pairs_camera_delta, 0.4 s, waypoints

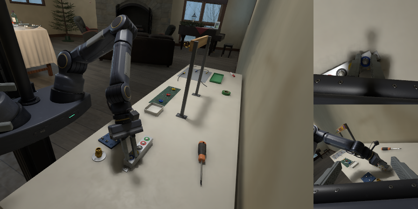R -344 2 373, 86 -10 49, 40 75 -53, 110. L -92 181 582, 19 98 5, -84 19 -51, 20. Camera 493, 9 -87 -49

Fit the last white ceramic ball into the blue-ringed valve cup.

R: position x=+0 y=+0 z=+0 rotation rx=-0.1 ry=+0.0 rz=+0.0 | L: position x=-2 y=-13 z=-4 rotation rx=-0.1 ry=+0.1 rz=-0.1
